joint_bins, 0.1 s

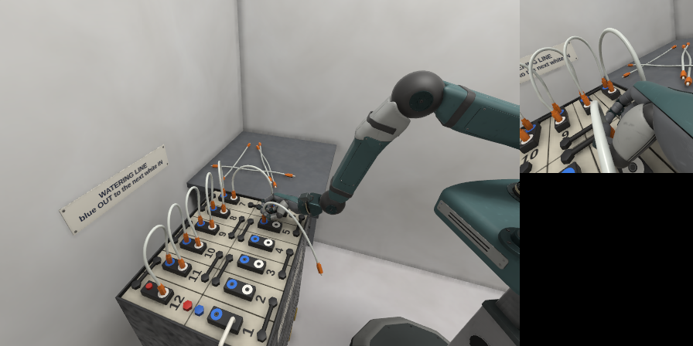R joints -66 66 99 -53 71, 296 627 913, -25 84 -48, 96 30 1, 0, tips 20 38 103, 19 54 107, 7 45 63. Torso joints 745. Base. Camera -320 679 1479, 84 -7 -54, -8 -100 -1

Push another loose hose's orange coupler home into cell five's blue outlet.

128 129 127 128 128 0 128 128 128 128 128 128 128 128 128 128 128 128 128
